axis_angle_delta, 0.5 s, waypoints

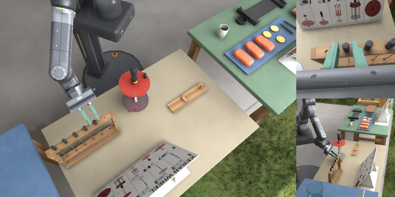R 300 -618 234, 64 -40 -66, -54 -84 -1, 24. Base. Camera 587 -812 1000, -13 43 -89, 93 36 3

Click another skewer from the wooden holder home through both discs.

position: 0.0 -0.1 -1.1; rotation: -0.89 -0.16 -0.42 0.2; gripper: 0.0
base: 0.0 0.0 0.0
